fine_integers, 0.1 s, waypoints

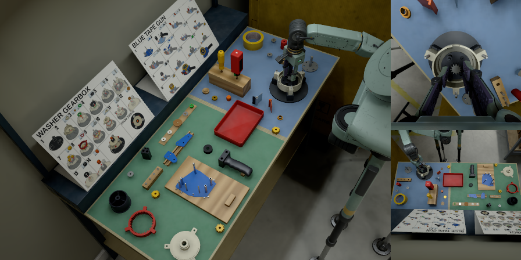R 563 -216 94, 2 -1 -100, 87 -50 2, 31. Base. Camera 131 943 1343, 40 -44 -80, -82 -56 -10
56271,-21630,9390,27051,15679,169,3078,0,0,0

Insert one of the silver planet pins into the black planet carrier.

56547,-22008,10558,26988,15778,177,3078,-8,-24,0
